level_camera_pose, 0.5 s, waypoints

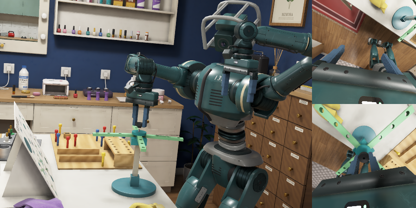R -26 345 1507, 0 100 0, -93 0 38, 28. L 284 185 1352, 0 100 0, -54 0 84, 110. Base. Camera 603, 2 17 98, 100 -10 0
R493586627500600500407500538028 L571546588500600500446500584110 B500500500

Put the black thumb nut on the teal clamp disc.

R493589626500600500407500537000
